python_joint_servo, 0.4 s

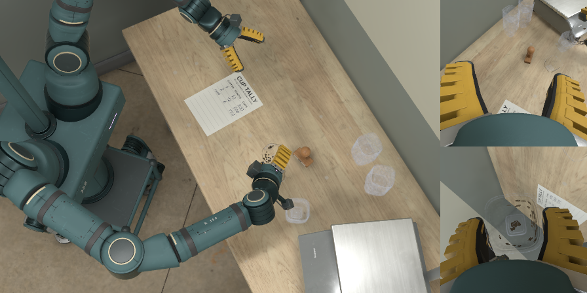R joints 21 83 67 68 143 -51 51, 667 98 214, -2 85 -53, -45 -48 -76, 60. L joints 27 10 -3 132 120 31 11, 520 338 298, 86 -19 -48, -27 -96 -9, 73. Torso joints 147. Camera 706 -415 1642, -12 33 -94, 95 32 -1
right.servo_j([0.368, 1.444, 1.174, 1.191, 2.488, -0.888, 0.891])
right.gripper.move(0.060)
left.servo_j([0.473, 0.169, -0.051, 2.300, 2.087, 0.544, 0.184])
left.gripper.move(0.073)
torso.move(0.147)

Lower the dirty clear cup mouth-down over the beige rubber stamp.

right.servo_j([0.359, 1.576, 1.344, 1.086, 2.483, -0.930, 1.087])
right.gripper.move(0.057)
left.servo_j([0.449, 0.252, 0.029, 2.151, 1.824, 0.478, 0.696])
left.gripper.move(0.072)
